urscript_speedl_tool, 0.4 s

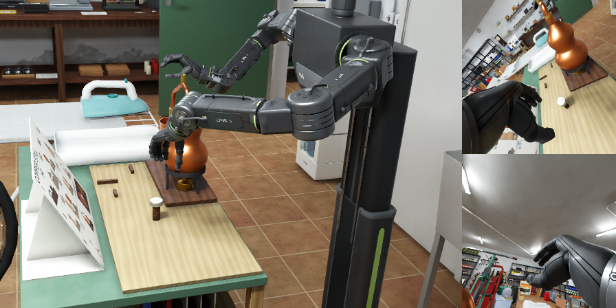R -182 513 1898, -87 26 -42, -40 -87 28, 24, tips 12 21 105, 18 57 106, 3 57 105, -11 58 102, -23 60 91. L -120 620 1410, -2 100 4, 61 4 -79, 51, tips 13 -7 104, 18 -71 105, 3 -71 105, -11 -71 102, -23 -73 91. Base. Camera 856, 2 39 92, 100 -6 0

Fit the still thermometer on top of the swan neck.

speedl(in_tool([-0.111, 0.086, 0.052, 0.11, -0.11, 0.06]), a=5) # right
rq_move(177) # right
set_thumb([0.000, 0.000, 0.000]) # right
set_index([0.000, 0.000, 0.000]) # right
set_middle([0.000, 0.000, 0.000]) # right
set_ring([0.000, 0.000, 0.000]) # right
set_little([0.000, 0.000, 0.000]) # right
speedl(in_tool([0.024, -0.152, 0.168, -0.06, 0.01, 0.32]), a=5) # left
rq_move(94) # left
set_thumb([0.000, 0.000, 0.000]) # left
set_index([0.000, 0.000, 0.000]) # left
set_middle([0.000, 0.000, 0.000]) # left
set_ring([0.000, 0.000, 0.000]) # left
set_little([0.000, 0.000, 0.000]) # left
set_base([0.000, 0.000, 0.000])
